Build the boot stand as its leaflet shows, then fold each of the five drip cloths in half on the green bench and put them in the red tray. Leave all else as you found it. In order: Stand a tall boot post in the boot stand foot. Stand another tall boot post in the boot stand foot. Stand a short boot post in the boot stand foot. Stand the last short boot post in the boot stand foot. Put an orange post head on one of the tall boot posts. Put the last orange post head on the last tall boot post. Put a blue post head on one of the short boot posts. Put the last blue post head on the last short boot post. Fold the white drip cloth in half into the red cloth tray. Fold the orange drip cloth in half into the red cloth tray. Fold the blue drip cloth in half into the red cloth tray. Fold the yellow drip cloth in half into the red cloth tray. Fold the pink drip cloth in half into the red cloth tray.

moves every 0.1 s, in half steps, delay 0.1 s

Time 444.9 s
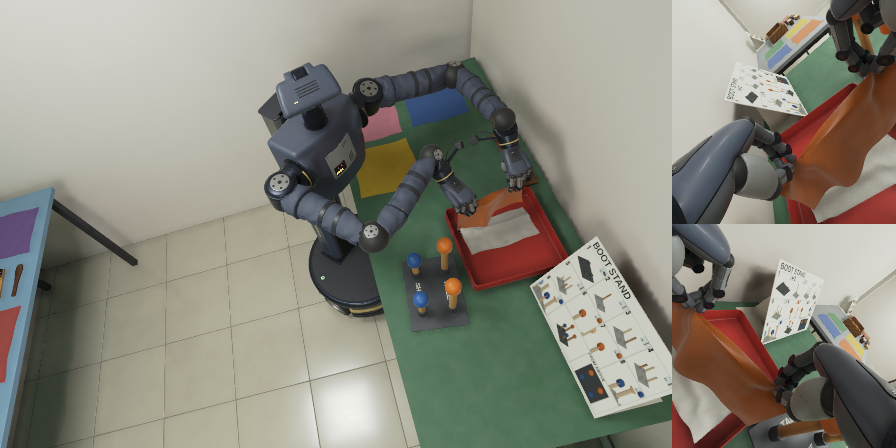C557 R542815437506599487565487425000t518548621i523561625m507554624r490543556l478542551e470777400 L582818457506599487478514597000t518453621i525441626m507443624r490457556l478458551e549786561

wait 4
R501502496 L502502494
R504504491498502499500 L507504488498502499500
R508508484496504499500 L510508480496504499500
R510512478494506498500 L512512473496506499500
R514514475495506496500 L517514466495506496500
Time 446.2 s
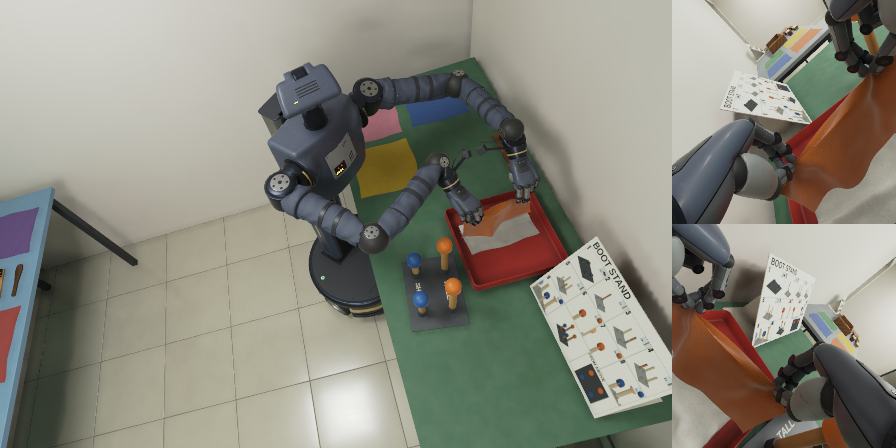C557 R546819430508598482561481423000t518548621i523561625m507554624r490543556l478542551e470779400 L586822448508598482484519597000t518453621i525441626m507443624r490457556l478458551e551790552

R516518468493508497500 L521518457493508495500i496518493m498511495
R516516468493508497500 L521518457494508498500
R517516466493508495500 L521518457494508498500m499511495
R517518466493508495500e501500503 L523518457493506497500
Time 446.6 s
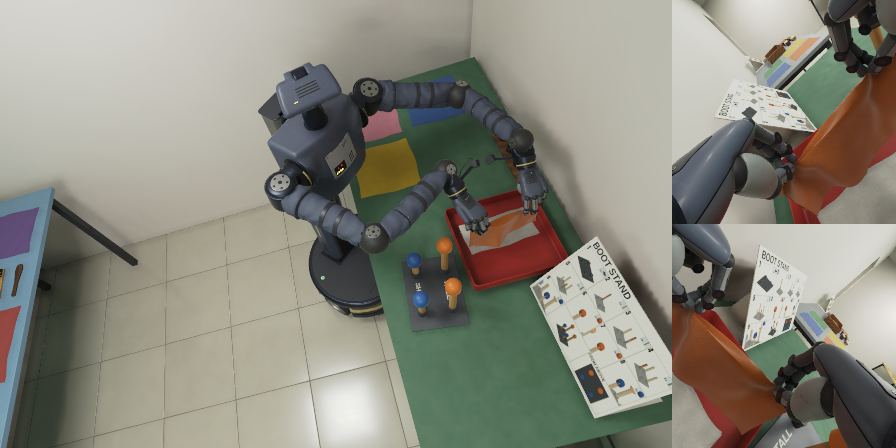C557 R550823422508597476555476420000t518548621i523561625m507554624r490543556l478542551e471781401 L592826437508597476491524597000t517453621i526442626m505444624r490457556l478458551e551794542

R516518468493506497500 L523518457493506497500t501480490
R518520470493506497500 L522520459493506497500
R515526471493508497500 L519524462493506497500
R511534476494506498500 L514534469493506497500i494517493m499511494
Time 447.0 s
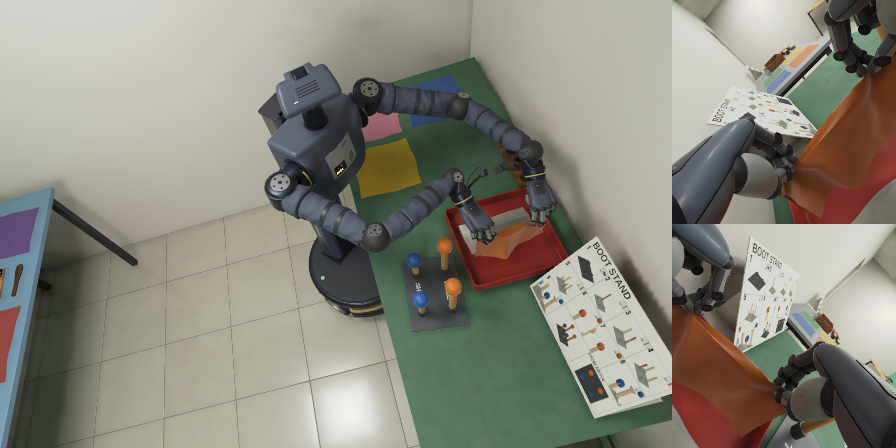C557 R554826416509595471551471419000t518548621i523561625m507554624r490543556l478542551e471781403 L596830429508596472496529596000t518453621i526442626m506444624r490457556l478458551e551797530

R506540485494504498500e502534511 L508542478493504497500
R501540498496504499500e498542512 L505542493494504498500
R497538514 L498538510i496518493
R493530529500502500500 L496526528501502498500
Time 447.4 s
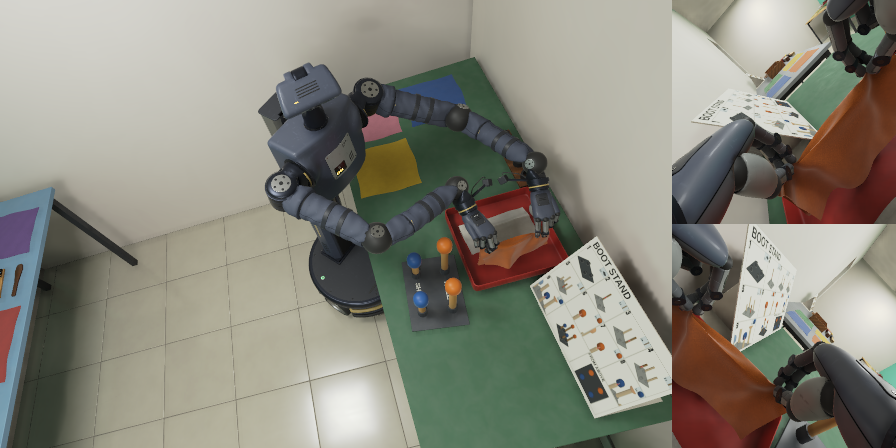C557 R556835412509594467546467418000t518548621i523561625m507554624r490543556l478542551e472788405 L599838423508594466501534594000t517453621i524441626m506444624r490457556l478458551e548801523

R488520543 L493520540504502500500
R489516547502502501500 L490516543e505502544
R489516545504502501500 L490516543504500501500
R490514537504502501500 L492512538504500501500
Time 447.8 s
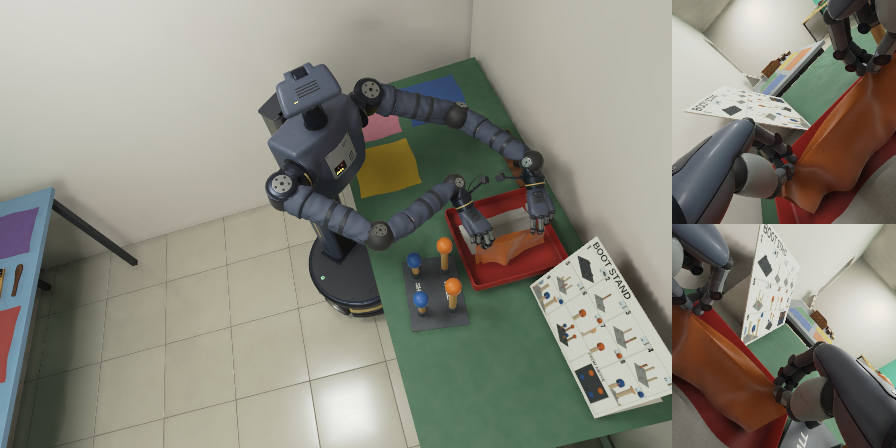C557 R554840420508594467545467417000t518548621i523561625m507554624r490543556l478542551e473792410 L597843430508594468502532595000t517453621i525442626m506444624r490457556l478458551e548804530

R492510531504500501500 L493510529504502501500
R493508523 L495508524
R494506515502500501500 L496506516
R497504507 L499504508
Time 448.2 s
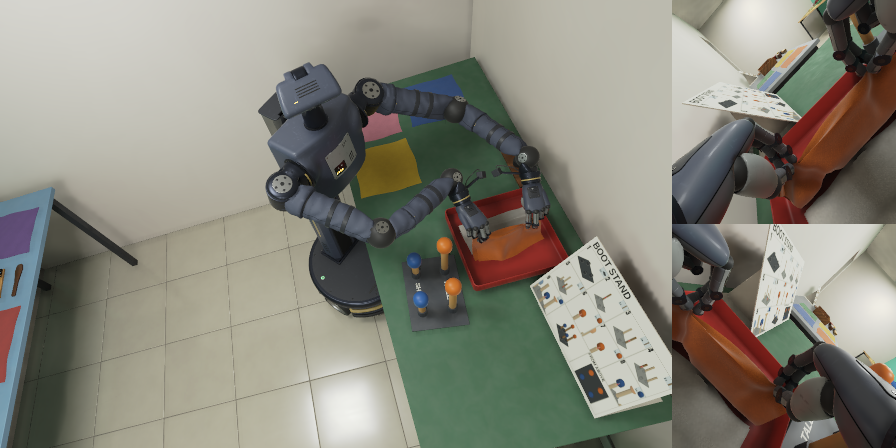C557 R553843427507595469545469416000t518548621i523561625m507554624r490543556l478542551e474794413 L596846437507595469502530595000t517453621i525442626m506444624r490457556l478458551e548804537

hold
hold
hold
hold
R498502506 L498502506502500501500
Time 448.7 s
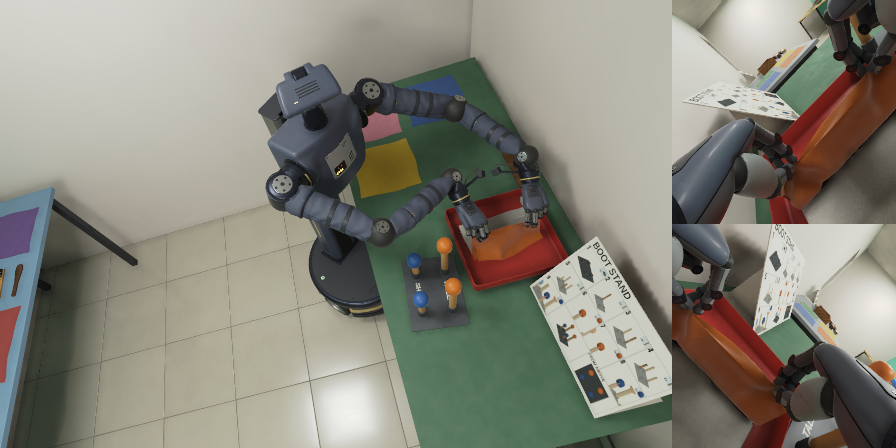C557 R552843428507595470545470416000t519548621i523561625m507554624r490543556l478542551e474795414 L596846438507595470502530595000t517453621i525442626m506444624r490457556l478458551e548805538

R496508509 L496506509
R496514516502502501500 L497512514
R496516518 L497516518503502499500
R494520521503500499500 L496518522
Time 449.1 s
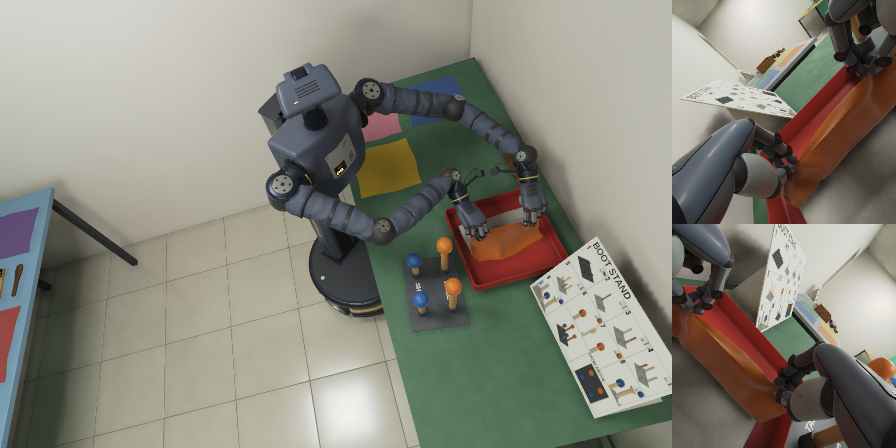C557 R552845429507595470545470416000t518548621i523561625m507554624r490543556l478542551e475796415 L595848440507595470502530596000t517453621i525442626m506444624r490457556l478458551e548805539

R493524525503500499500 L495520524502500501500
R494524528504500501500 L495522526504500501500
R494524528504502501500 L495520524
R493524525 L495522526502502501500
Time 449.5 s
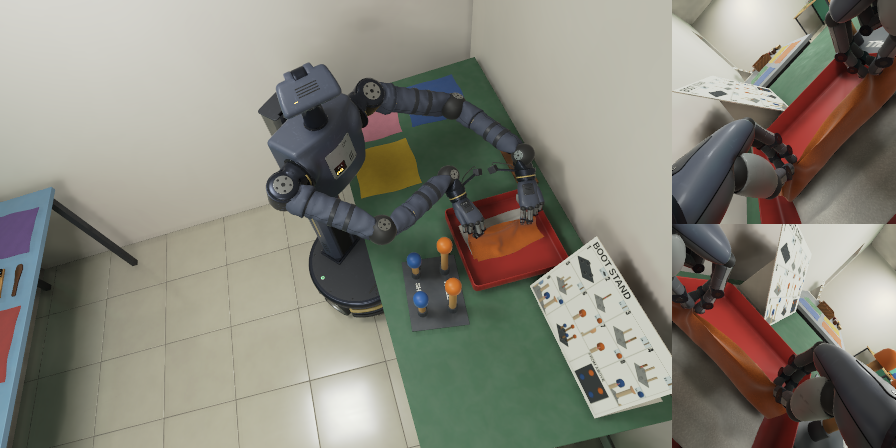C557 R551851435506596473545473415000t518548621i523561625m507554624r490543556l478542551e475799418 L594853445506596473503527596000t517453621i525442626m506444624r490457556l478458551e547806543

R493524525502500501500 L495522526502502501500
R493524525502500501500e497524520 L495520524
R495524526502502501500e495526524 L495520524502500501500
R495524524 L495516524502500501500
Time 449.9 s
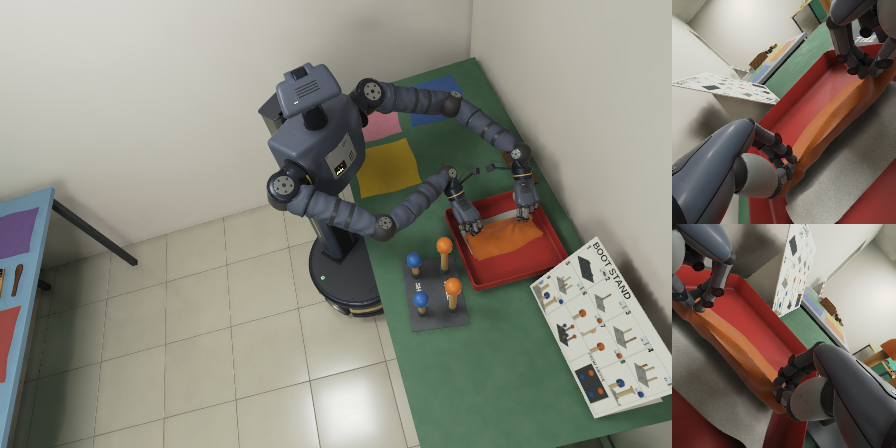C557 R549856441506596474544474414000t519548621i523561625m507554624r490543556l478542551e475803422 L593857450506596474503526596000t517453621i525442626m506444624r490457556l478458551e545808547

R494520521 L496514522
R494516517 L496510516
R496512511 L498508510
L498504506
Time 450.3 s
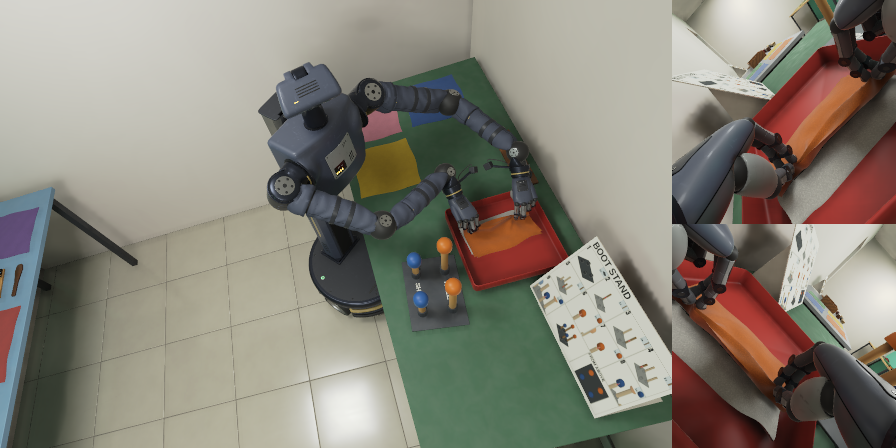C557 R548860445505596474544474414000t518548621i523561625m507554624r490543556l478542551e475806427 L592860455505596474503526597000t517453621i525442626m506444624r490457556l478458551e544809551

hold
R500500500
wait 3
Rt499510495i499491497m499494497r500499502l500499501 Lt500489495i496511495m500506497r500501502l500501501
Rt497493501i500499500m499505500r500498505l501499503 Lt499506501i498500498m500497500r500502506l500501503
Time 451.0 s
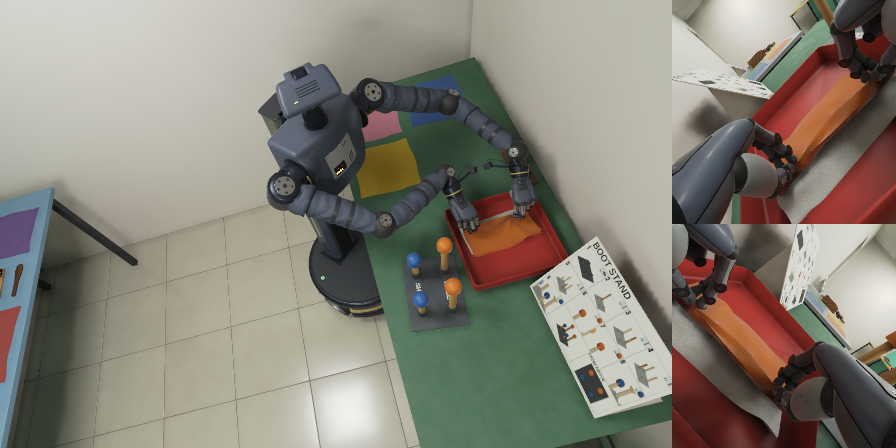C557 R548861446505596474544474414000t518548621i523561625m507554624r490543556l478542551e475807427 L592861455505597474503525597000t517453621i525442626m506444624r490457556l478458551e544809551

R499500502t497481503i501505500m500512501r500496507l501498507 L499500502t498518503i499493499m500491501r500502505l501502506
Rt496479503i500506500m500513501r500498508l500499505 Lt498520503i499492499m500490501r500502507
Rt498482502m500510501 Lt499517502r500501505l500501503
Rt499493501m500503501l500500502 Lt500507500l500500502
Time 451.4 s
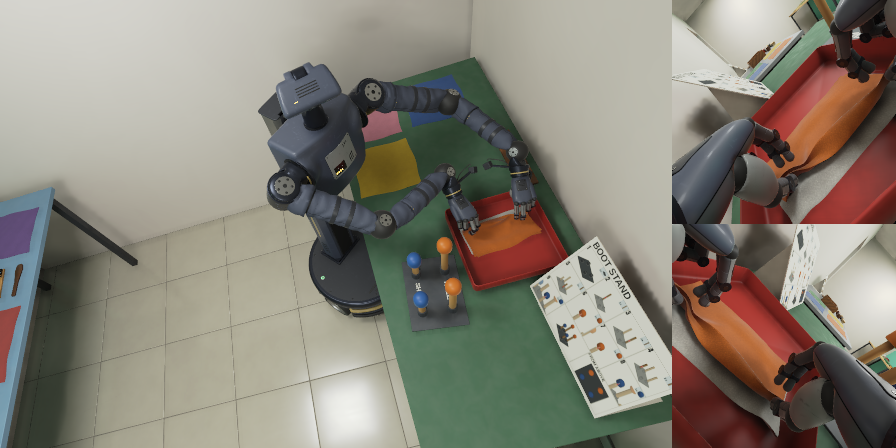C557 R548861446505596474544474414019t515531624i524565625m506565625r490540564l478540557e475807428 L592861455505597474503525597020t515470624i524435625m506435625r490460563l479460557e544809552

Lt500501500i500499500r500500502l500500502
Rt500501500m500499500r500500501
R499498502l501500501 L499500502
R498500506 L498500506l500500501
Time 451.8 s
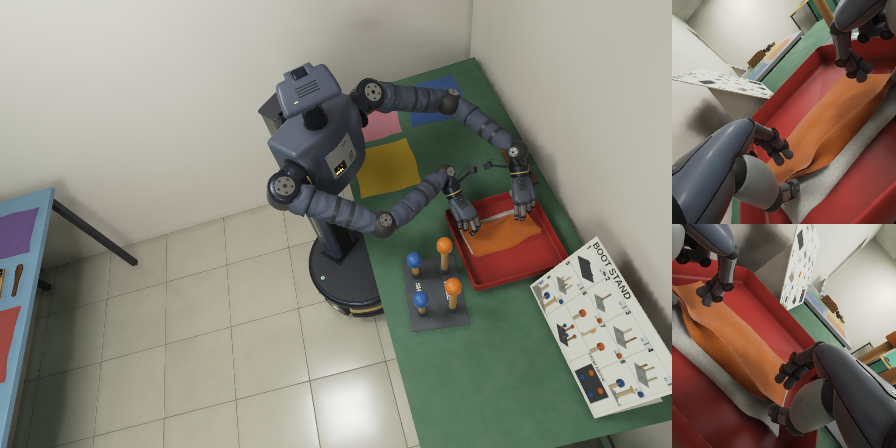C557 R548861446505596474544474414025t515527624i523567625m506566626r490540566l478540558e475807428 L592861455505597474503525597025t515473624i524433625m506433625r490460566l478460559e544809552

R497500507 L499498508
R497500507l500499501 L500498506
R498498506 L498498506
R498498506 L497498507
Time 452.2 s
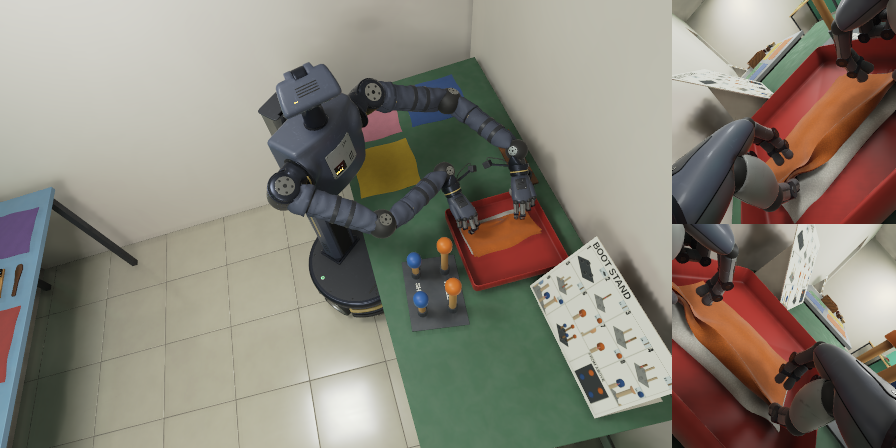C557 R548861447505596474544474414024t515527624i523567625m506566625r490540566l479539559e475807428 L592860457505596474503526597025t515473624i524433625m506433625r490460566l478460559e544809553

R499496508 L499498508
R499496508 L498498506
R499498504502500501500 L499498504
hold
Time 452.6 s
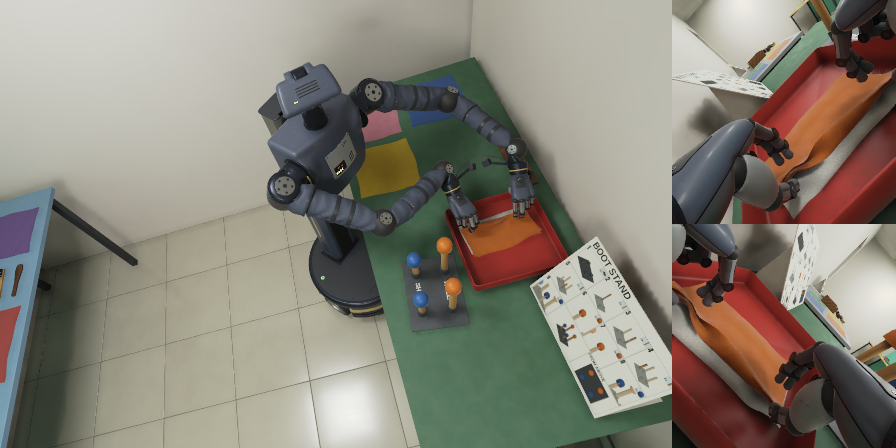C557 R548860449505596474544474414024t515527624i523567625m506566625r490540566l479539560e475807429 L591860458505596474503526597025t515473624i524433625m506433625r490460566l478460559e544808554

hold
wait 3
L499500497
hold
L498498499
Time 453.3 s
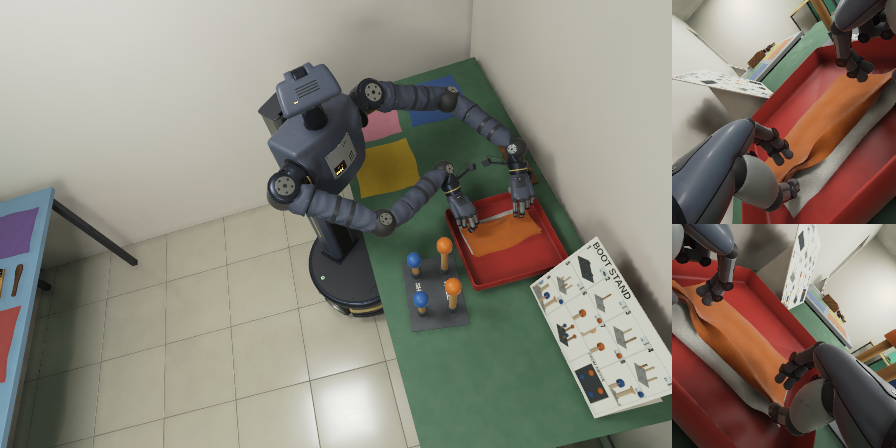C557 R548860449505597475544475414024t515527624i523567625m506566625r490540566l479539560e475807429 L591860458505597474503525597025t515473624i524433625m506433625r490460566l478460559e543808554

hold
hold
hold
R499500502504500500500 L500502500506500500500
